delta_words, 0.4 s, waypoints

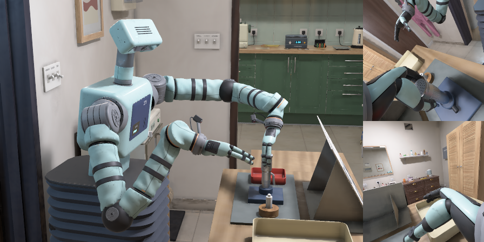R 169 493 1508, 72 54 45, 59 -13 -79, 81, tips 13 -10 103, 18 89 104, 3 90 105. L 291 584 1745, 0 100 0, 26 0 97, 38, tips 12 -13 105, 18 -65 106, 3 -64 105. Camera 729, 0 24 97, 100 1 0

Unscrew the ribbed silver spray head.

R near 1 tipaway 0 L near 1 cw 14 open 1t500500500i500500500m500500500
